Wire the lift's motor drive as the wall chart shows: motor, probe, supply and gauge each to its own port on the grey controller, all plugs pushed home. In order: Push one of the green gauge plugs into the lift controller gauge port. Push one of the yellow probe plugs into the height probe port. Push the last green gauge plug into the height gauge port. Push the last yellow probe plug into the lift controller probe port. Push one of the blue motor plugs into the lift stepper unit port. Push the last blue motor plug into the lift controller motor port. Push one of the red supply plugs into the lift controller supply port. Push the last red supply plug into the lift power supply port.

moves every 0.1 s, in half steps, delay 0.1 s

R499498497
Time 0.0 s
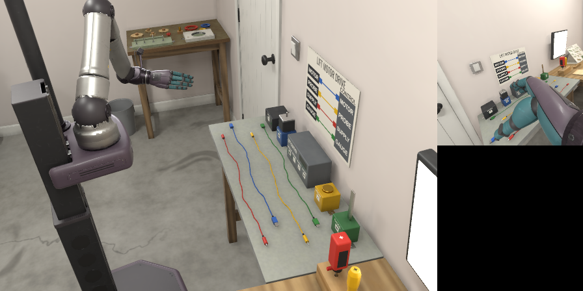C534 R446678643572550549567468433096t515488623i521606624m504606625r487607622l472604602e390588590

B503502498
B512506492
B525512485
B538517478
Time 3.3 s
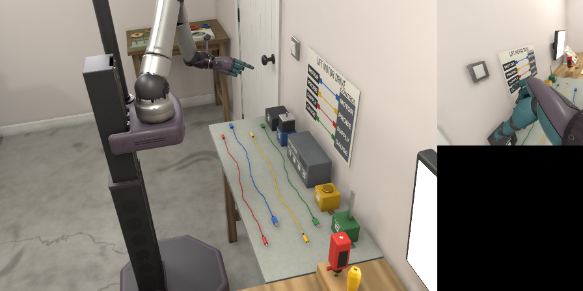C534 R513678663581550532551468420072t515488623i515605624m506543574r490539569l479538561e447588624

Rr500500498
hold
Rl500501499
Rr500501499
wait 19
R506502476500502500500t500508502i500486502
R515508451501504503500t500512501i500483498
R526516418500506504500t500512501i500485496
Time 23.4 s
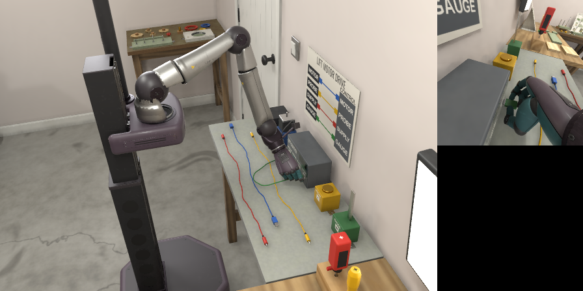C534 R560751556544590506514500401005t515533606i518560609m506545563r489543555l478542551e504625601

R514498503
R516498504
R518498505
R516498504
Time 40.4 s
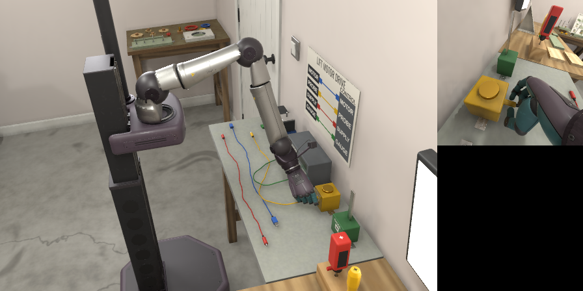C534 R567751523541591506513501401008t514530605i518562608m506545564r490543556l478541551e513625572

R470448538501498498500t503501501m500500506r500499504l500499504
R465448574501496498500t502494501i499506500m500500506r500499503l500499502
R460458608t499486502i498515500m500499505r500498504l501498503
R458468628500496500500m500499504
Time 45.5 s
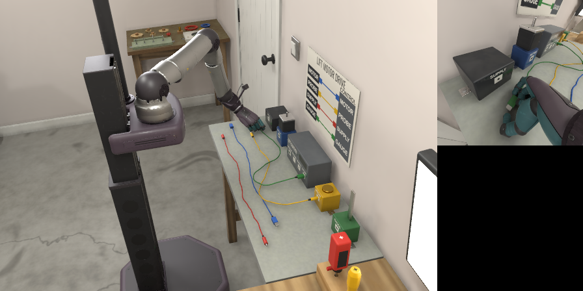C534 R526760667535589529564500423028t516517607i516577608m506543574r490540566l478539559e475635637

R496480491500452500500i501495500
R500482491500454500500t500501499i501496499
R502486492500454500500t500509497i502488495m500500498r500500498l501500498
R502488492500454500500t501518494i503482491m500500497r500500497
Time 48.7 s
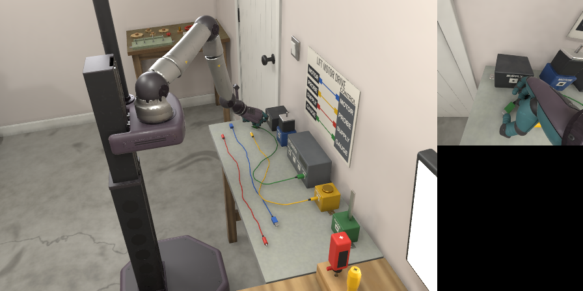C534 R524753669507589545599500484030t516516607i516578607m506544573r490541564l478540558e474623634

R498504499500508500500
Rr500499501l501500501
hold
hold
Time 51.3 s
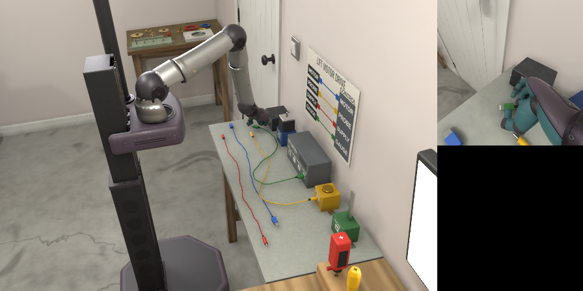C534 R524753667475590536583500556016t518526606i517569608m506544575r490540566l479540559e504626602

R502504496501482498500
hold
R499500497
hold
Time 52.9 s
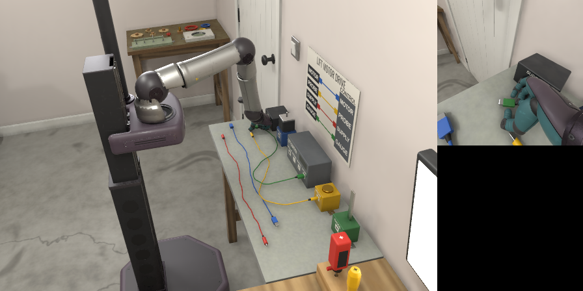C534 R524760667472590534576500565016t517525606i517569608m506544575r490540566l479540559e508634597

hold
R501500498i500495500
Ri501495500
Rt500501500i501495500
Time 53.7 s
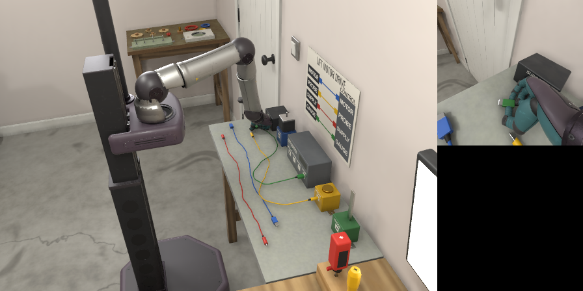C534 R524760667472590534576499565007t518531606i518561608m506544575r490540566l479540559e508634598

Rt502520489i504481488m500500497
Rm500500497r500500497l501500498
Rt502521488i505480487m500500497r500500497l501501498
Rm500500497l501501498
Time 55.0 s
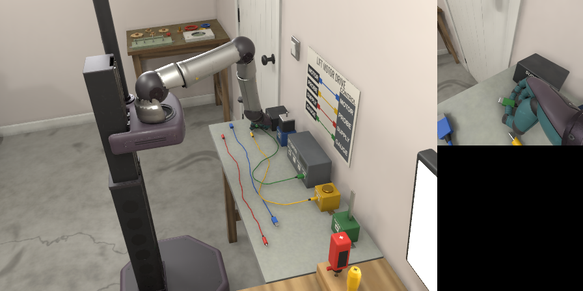C534 R525759666472590534577500563005t519532607i518560608m506544563r490541557l478541551e508632598

R509440387499542502500t501516490i504482490m500501499r500501499l500501499
R515444367497546501500t500512493i503486493r499501499
R517450355498548499500t500514492i503484491
R519458351498548499500t500516490i503483489r500501500
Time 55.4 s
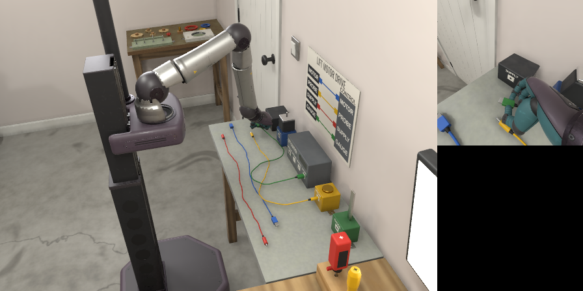C534 R527749649480590540590501544005t519532607i521560609m506545562r490542556l478542550e504617596

R520464349500546500500t500518489i501482488
R523468349499546502500t501520487i503480486
R523472347499544502500e504466443
R523474347497544501500t501518488i504481487e503470445
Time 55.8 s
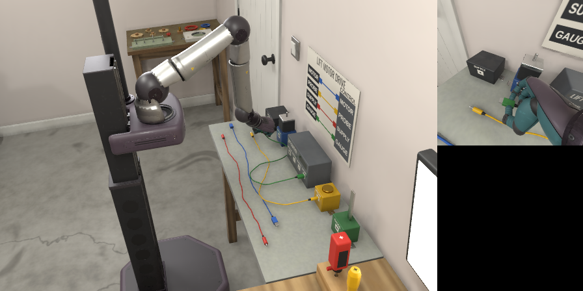C534 R530743626491590543598501520005t518532607i518560609m506545562r490543556l478542550e504610587

R525478348498544499500t501516490i504483489e504476441
R527480349498544499500t501514491i503485490e506482435
R527486349500544500500t500510494i502488493e507486433
R528488347500544500500t500509495i502489494
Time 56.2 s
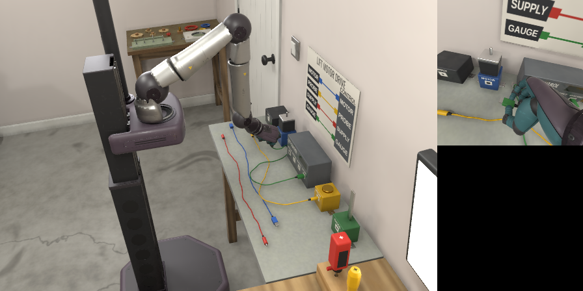C534 R535740602501590543600501496005t518532607i519560609m506545562r490543556l478542550e505607577

R529490350500544500500
R530492348497544501500
R531496351497544501500
R531498349497544501500
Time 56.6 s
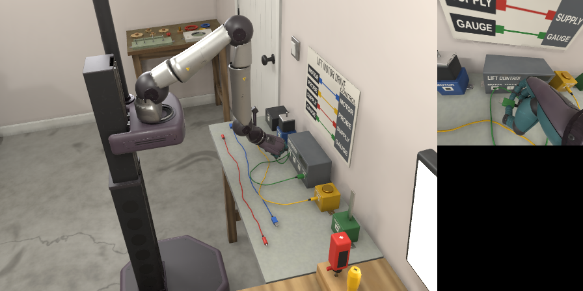C534 R539738582510590542597501475005t518532607i518560609m506545562r490543556l478542550e505606569

R533500350500544500500
R533504350500542500500
R535506351500542500500e503512445
R534508353497544501500e503516452
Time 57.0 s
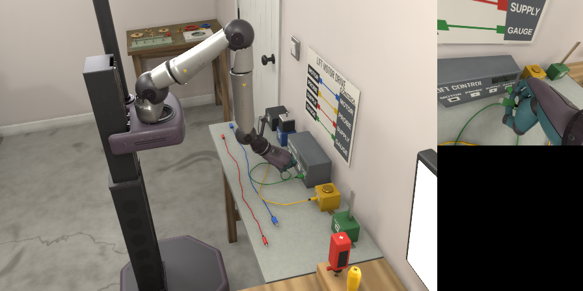C534 R545738558519590538588501453005t518532607i518560609m506545562r490543556l478542550e505606557

R536510353497544501500e504520454
R538512354497544501500e504524454
R539516355498544499500m500500501l500500501e508530456
R540518354498546499500e509536462
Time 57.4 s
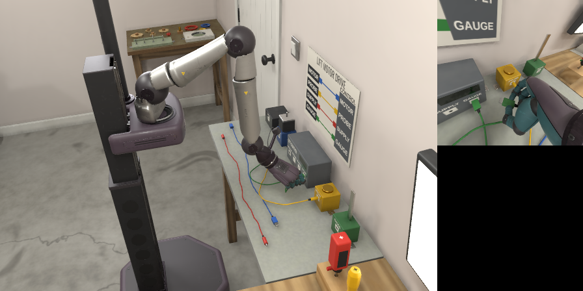C534 R551740534527591532575502434005t518532607i518560609m506545562r490543556l478542550e505609549

R541522356498546499500t501511493i503487492e512542465
R543526357498548499500t501513492i503485491e516552475
R544528360497548501500t501515491i502484490e520560484
R546530364499550502500t501517490i502482488e525570495
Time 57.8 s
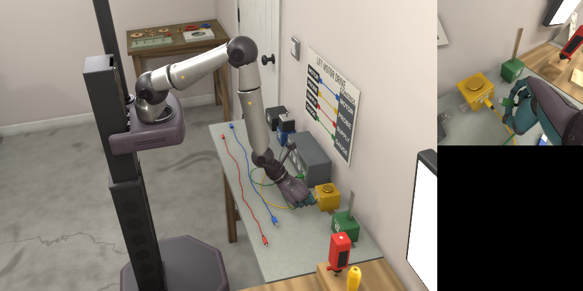C534 R559744508535591523553501415005t518532606i520559609m506545563r490543556l478542551e507617542

R549534376499550502500t501519488i502480486
R548534394497548501500t502520488
R543528425498540499500t502520487
R535520455498530499500
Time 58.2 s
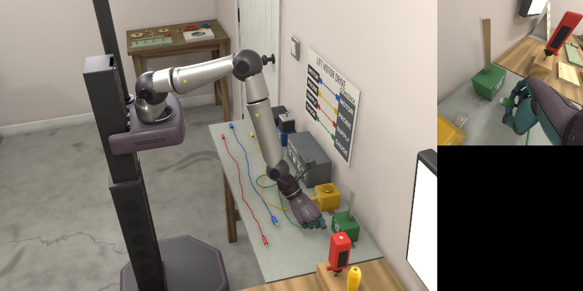C534 R565749490538591514532501405005t518532607i519560609m506545563r490543556l478542551e511625542

R524510481498518499500
hold
Rt501516490i503483489m500500499l501500499
Rt500512493i502487492r499501499
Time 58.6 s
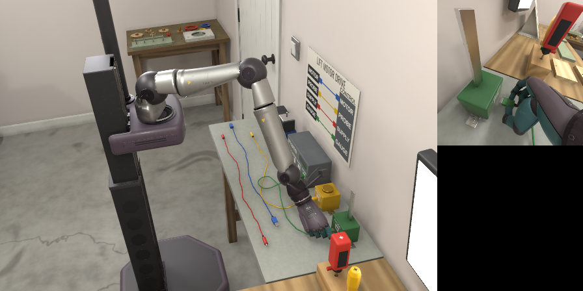C534 R570752484540591509520501402005t518533607i519560609m506545563r490543556l478542551e514634548

Rt500509495i502489494
hold
hold
hold
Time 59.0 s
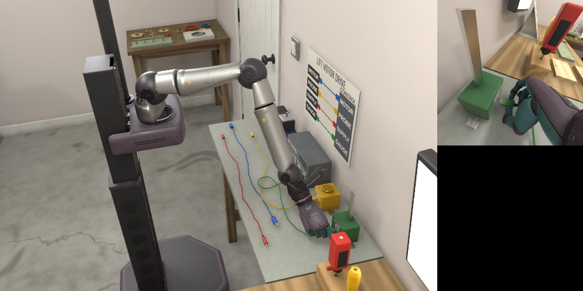C534 R570752484540591508519500402005t518533607i519560609m506545562r489544555l478542550e514634549

R497498501
R496498503
hold
hold
hold
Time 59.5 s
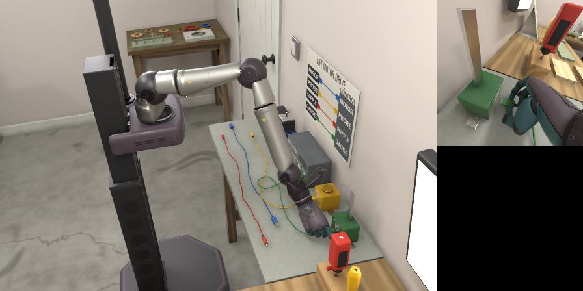C534 R570752484540591508519500402005t518532607i519560609m506545562r489544555l478542550e514634549

hold
R499494502501512498500
R501490503500520496500
R504490505
R507490504499512497500
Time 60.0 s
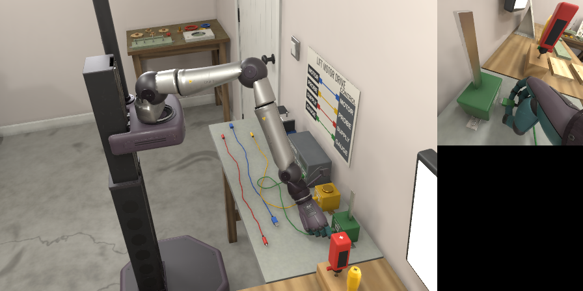C534 R571751485542591505512500401005t518532607i519560609m506545562r489544555l478542550e515636555

R508494502
R508498502
R507498504
R505498503
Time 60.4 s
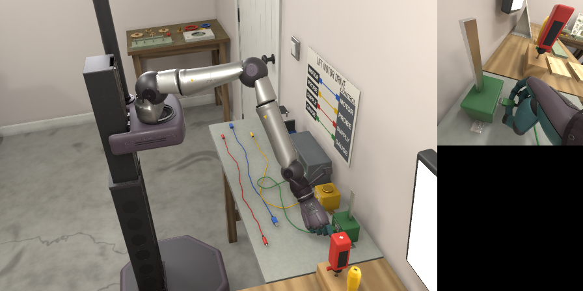C534 R572751485542591504510500400005t518532607i519560609m506545562r489544555l478542550e515637557

R505498503
R506498501
Rt501511494i501487493m500500501r500499501l500499501
Rt502513492i502485491
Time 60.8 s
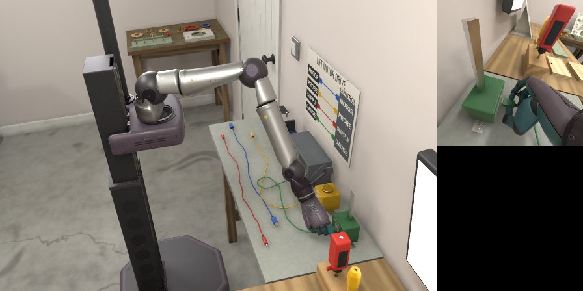C534 R573751485542591504509500400005t517533607i519560609m506545562r489544555l478542550e516638558

Rt503515491i504484490
Rt503517490i504482488
Rt503519488i504480486
Rt503520487i505479485
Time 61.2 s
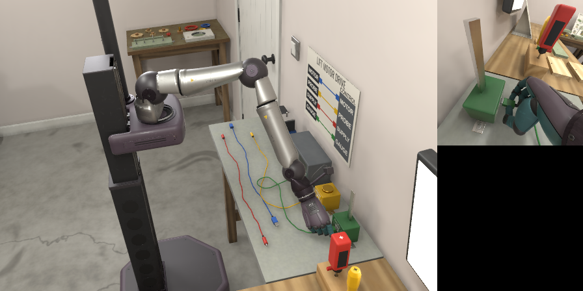C534 R573751485542591504510500400005t517533607i518560609m506545563r490543556l478541551e516638558

hold
R505496503
R510494503500502500500
R512494504
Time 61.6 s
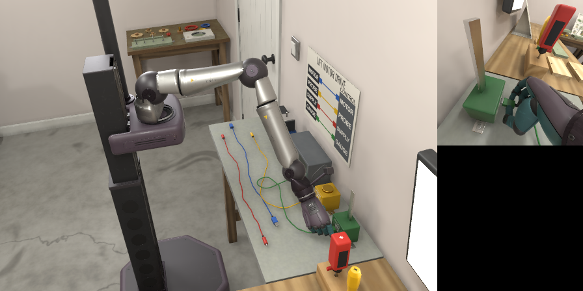C534 R573751485542591504509500400005t517533607i518560609m506545563r490543556l478541551e516638558

R516496504
R518496505
R520496506
R520496506
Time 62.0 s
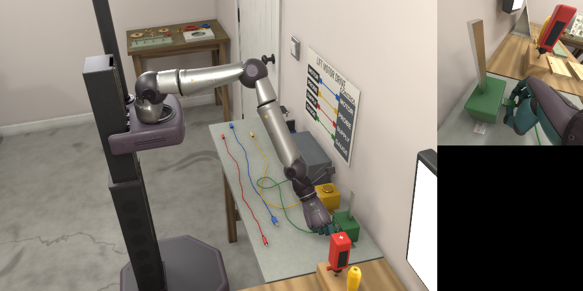C534 R574751485542591504508501400005t515533606i518560609m506545563r490543556l478541551e516639560

R522496505
R522496505
R524496506
hold
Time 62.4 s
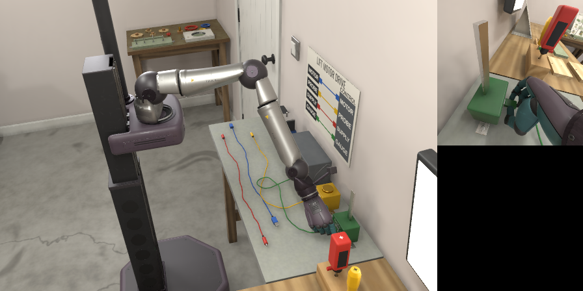C534 R575751485542591504508500400005t514533606i518560609m506545563r490543556l478541551e516640561

hold
hold
R505496503501500498500t506515492i504483489
R496498500500500500500t502505497i501494497
R492498498t500499500i500501500
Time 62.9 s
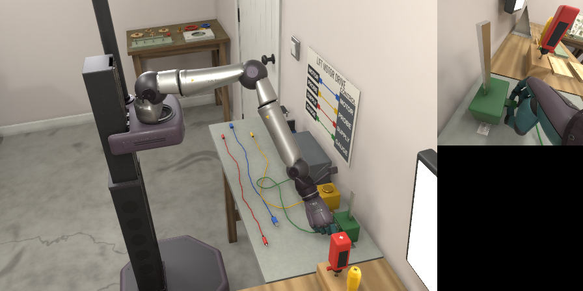C534 R575751485542591504508501400005t514533606i518560609m506545563r490543556l478541551e516640561

Rt500496501i500503500
Rt499494502i499505500
R492494498t501494500i499506499m500499505r500499502l501498502
R488478501t503499499i500503499m500500506r500498506l501498505
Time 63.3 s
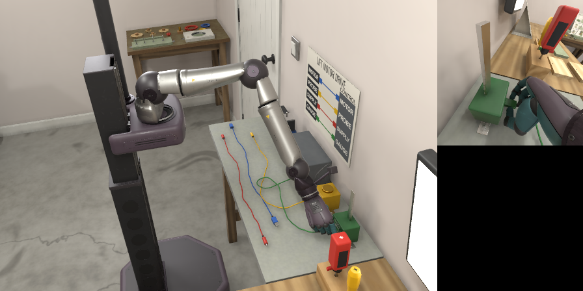C534 R575751485541591504508500400012t514528607i517564609m506545563r490543556l478541551e516640561

R481462506500494500500m500500506r500500505l500500504
R469452533500482500500i500499500m500500506r500500502l500500503
R459452564500470500500m500499505r500500502
R453460600500462500500l501500502
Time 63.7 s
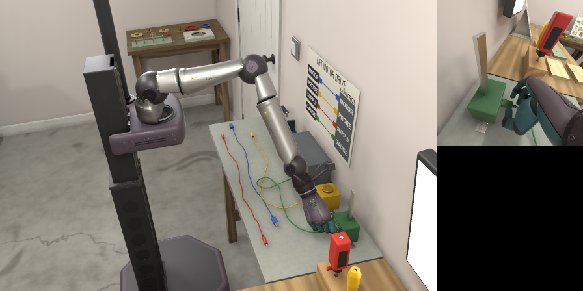C534 R573747486541591505511500401013t517528606i517566608m506544571r490542561l478540556e515633559

R452466622501458498500i500499499r500500502
R450474634501456498500m500500501r500500502l500500502
R450478639503456499500r500500502
R452484640503458499500l500500501e480450525
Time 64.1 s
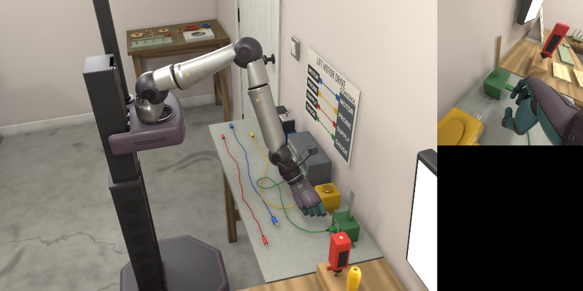C534 R564741506539591514534500406011t517528606i517566608m506543574r490541564l478540558e509615557

R452486640503460499500r500499501l501500501e483460536
R452490640500460500500e487470545
R453492638500462500500r500499501l501499501e487474545
R453494638500462500500e489478551
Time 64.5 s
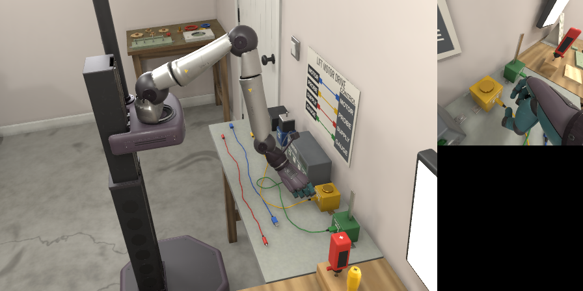C534 R557739528535591523554500416011t517528606i517565608m506543574r490540566l479540559e507609563

R454496636503462499500e489484553
R455496639503462499500e489490558
R455498639503462499500e489492558
R455500639500464500500e488494560
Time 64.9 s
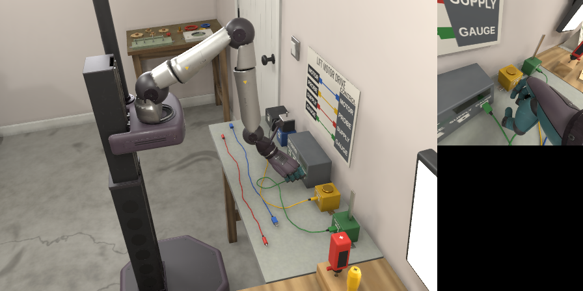C534 R550738550530591530570500428011t517528606i517565608m506543574r490540566l479539560e505607573

R455502639500464500500e486498563
R456504637500464500500e485500565
R455506639501462498500e484504571
R456506637503462499500
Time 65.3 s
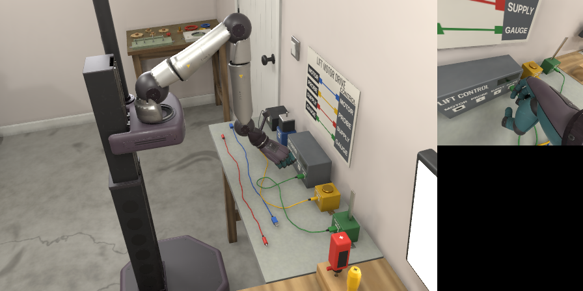C534 R544738573524591535582500443011t517528606i517565608m506543574r490540566l479539560e503607583

R455508639503462499500
R456510637502464501500
R455512639500464500500
R454516636500462500500
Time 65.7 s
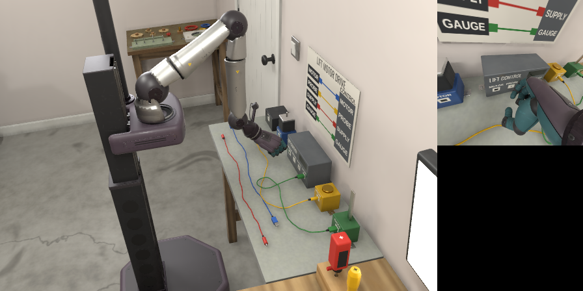C534 R537740595516590540592500461011t517528606i517565608m506543574r490540566l479539560e500608594

R454518636501462498500
R456520636501462498500e475520568
R456520637503460499500e473522567
R454526636502460501500e476526562
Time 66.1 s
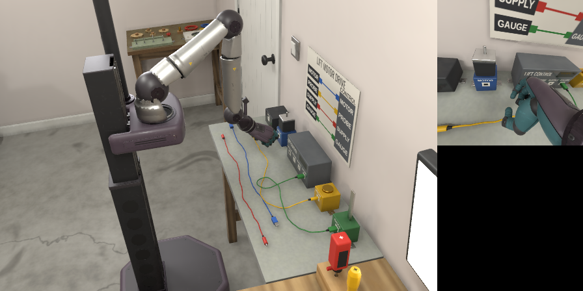C534 R531742614509590542598500478011t517528606i517565608m506543574r490540566l479539560e498610602

R455530635502458501500e475530559
R458536628500458500500e482536550
R461540615501458498500e488542543
R470538589501464498500
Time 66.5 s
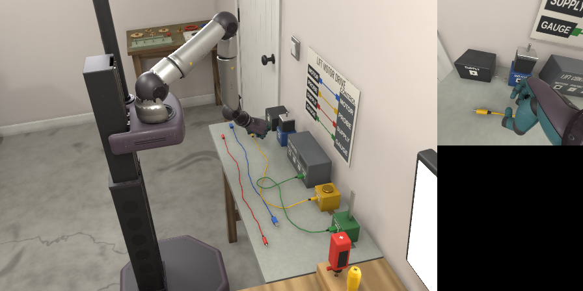C534 R524747636499590543600500501011t517528606i517565608m506543574r490540566l479539560e494614612

R479536559500470500500
R488524530
R493512512502490501500
hold
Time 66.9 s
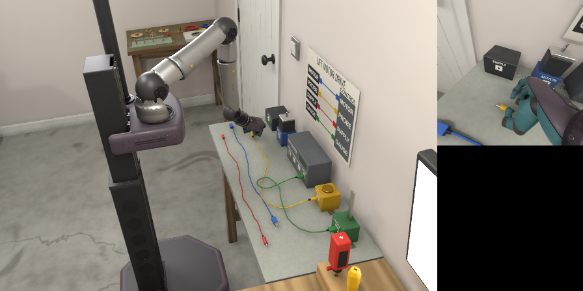C534 R520753648492590542598500519011t517528606i517565608m506543574r490540566l479539560e494621615

hold
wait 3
R499498497
R500498496
hold
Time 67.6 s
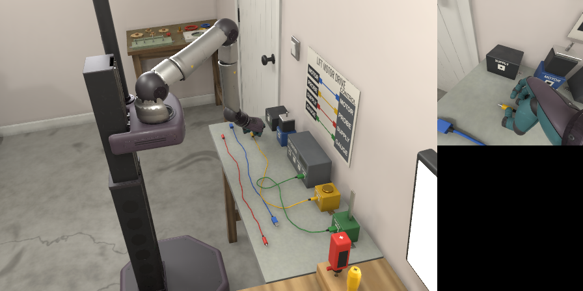C534 R519754649491590543598500520011t517528606i517565608m506543574r490540566l479539560e494621615

hold
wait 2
R496508495498498499500
R494518494498496499500
R494528494
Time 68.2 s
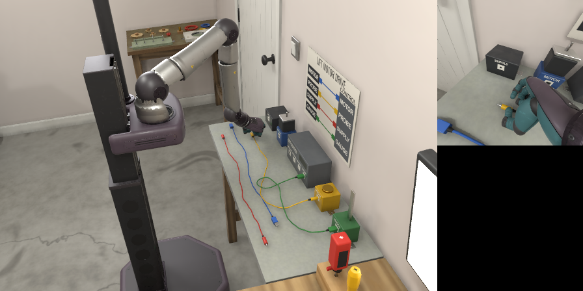C534 R519754648491590542598500520011t517528606i517565608m506543574r490540566l479539560e495622615

R495530497500496500500
R497526496
R498518499
R499510497
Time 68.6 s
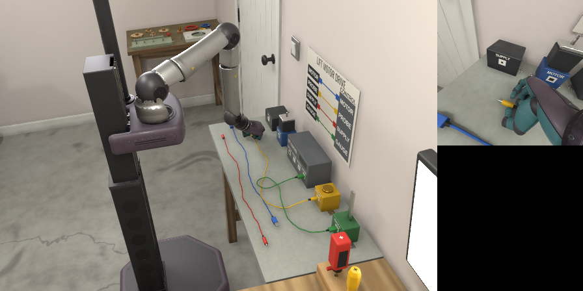C534 R519759648490590542598500522011t517528606i517565608m506543574r490540566l479539560e496626615

hold
hold
Rt501505500i501495500
R498500499
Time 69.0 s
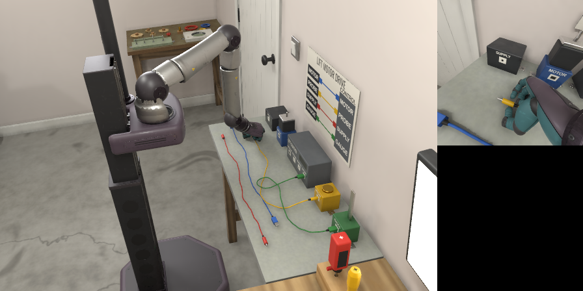C534 R519760648490590542597500522011t517529606i517565607m506543574r490540566l479539560e496627615

Ri500495500
R498500499t500502500i500495500
Ri501495500
Rt500502500i501495500
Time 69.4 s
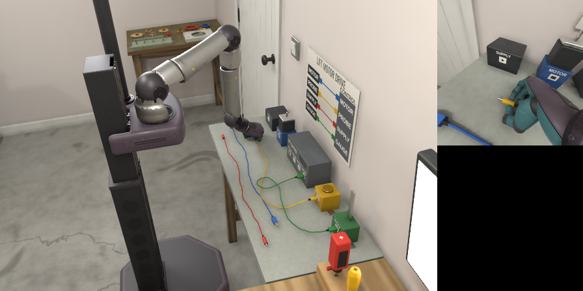C534 R519760648490590542597500522003t518534606i518559608m506543574r490540566l479539560e496627615

Rt500501498i500497498
Rt501510494i502491494m500500497r500501498l500500498
Rt502517490i503485489r500500497
Rt502514493i503487492m500500497r500500497l501500497
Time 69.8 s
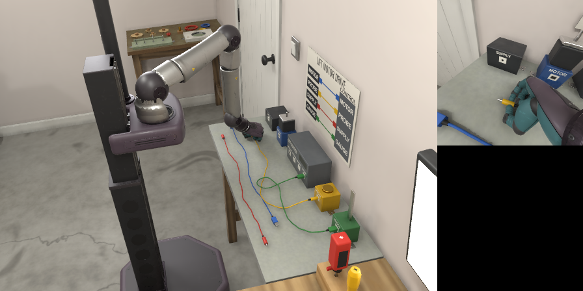C534 R519760648490590542597500522000t518535605i520556607m506544572r490540565l479539559e496627615

Rt501511495i501489495m500500497r500500497l501501497
Rt501508496i502492496m500500497r500500497
Rm500500497r500500497l500500498
Rm500500497r500500497l500500498
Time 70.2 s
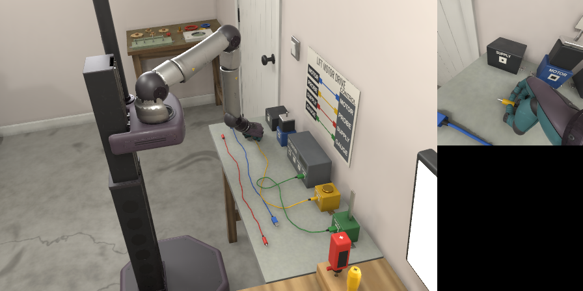C534 R519760648490590542597500522000t518535606i519556607m506544569r490540561l479540555e496627615

hold
Rt501509496m500500497r500501497l500501498
hold
R499496497
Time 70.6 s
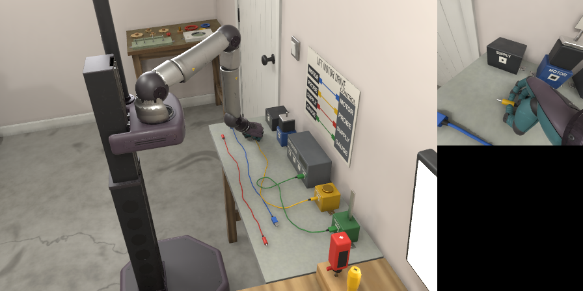C534 R519760648490590542597500522000t518535606i520556607m506544565r490541558l478540553e496627615

R500482496501504498500i500491495m500501498r500501499l500501498
R500466491501510498500
R505450478500522500500
R509442462498534499500i502492496r499501499
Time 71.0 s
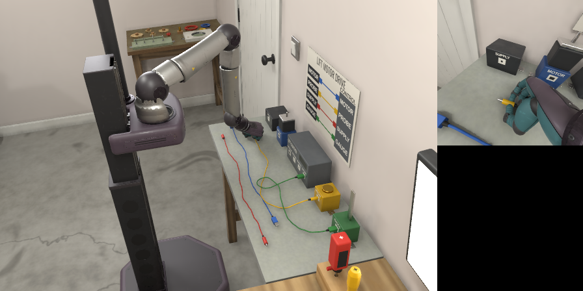C534 R519758648491590542598500521000t518535606i519556607m506545563r490542557l478541551e496626615

R516442445498542499500
R518446433498548499500
R520454425500550500500t502511494i501490494r500501500
R522460421500552500500t502513493i501488492e480462499
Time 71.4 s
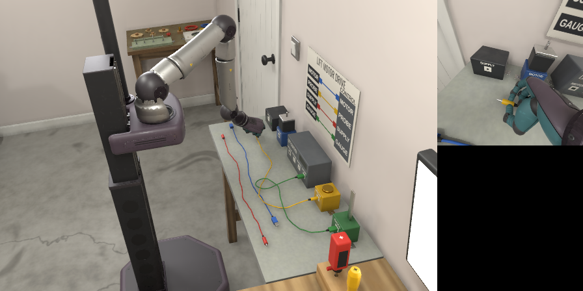C534 R521750641500591542600500501000t518535606i520556608m506545563r489542556l478541551e492617615

R522468417500552500500t503515491i503486491e485470499
R522472417500552500500t502514492i502487492e484474500
R521478414500552500500t502515492i502486491e490480497
R521482414498552499500t502511495i502490494m500501499r500501499l500501500
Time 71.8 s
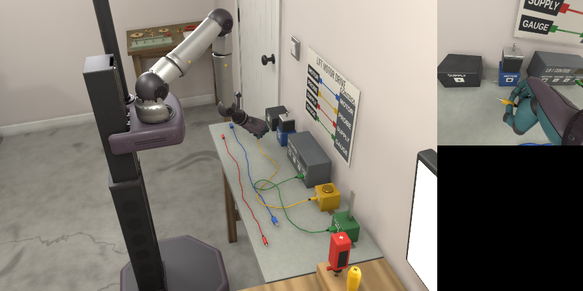C534 R526744627513590540595500469000t518535606i520556608m506545563r490543556l478541551e489611614

R522486412498552499500
R522490412498552499500t502510495r500500499
R524496413500552500500t502512494i502489493
R526500414500552500500t501509496i501492495
